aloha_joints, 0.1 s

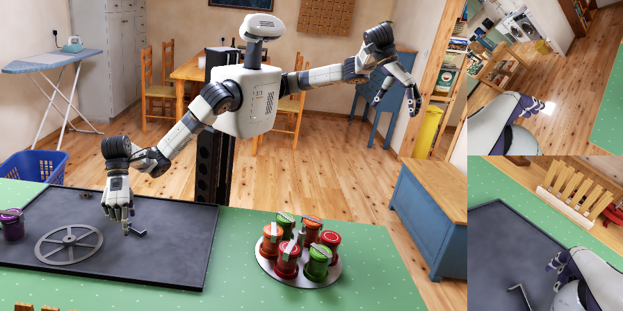R joints -28 27 84 108 55 -90 -6, 175 -676 59, 13 12 -98, 71 -70 1, 53, tips 15 0 124, 15 93 125, 7 43 74, -10 40 66, -21 39 59. L joints 110 6 -71 65 68 -98 55, 629 -19 415, 0 0 -100, -100 0 0, 96, tips 15 12 123, 21 -106 124, 4 -106 125, -13 -107 122, -28 -104 102. Torso joints 616. Base. Camera 920 -1146 684, -57 71 -42, 75 65 9
[1.928, 0.111, -1.244, 1.136, 1.185, -1.704, 0.952, 1.00, 0.015, 0.012, 0.123, 0.021, -0.106, 0.124, 0.004, -0.106, 0.125, -0.013, -0.107, 0.122, -0.028, -0.104, 0.102, -0.484, 0.478, 1.459, 1.881, 0.962, -1.570, -0.100, 0.55, 0.015, 0.000, 0.124, 0.015, 0.093, 0.125, 0.007, 0.043, 0.074, -0.010, 0.040, 0.066, -0.021, 0.039, 0.059, 0.616, 0.000, 0.000, 0.000]

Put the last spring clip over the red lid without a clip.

[1.928, 0.111, -1.244, 1.135, 1.185, -1.705, 0.952, 1.00, 0.015, 0.012, 0.123, 0.021, -0.106, 0.124, 0.004, -0.106, 0.125, -0.013, -0.107, 0.122, -0.028, -0.104, 0.102, -0.484, 0.528, 1.492, 1.740, 1.128, -1.612, -0.244, 0.55, 0.015, 0.000, 0.124, 0.015, 0.093, 0.125, 0.007, 0.044, 0.074, -0.010, 0.040, 0.066, -0.021, 0.039, 0.059, 0.616, 0.000, 0.000, 0.000]
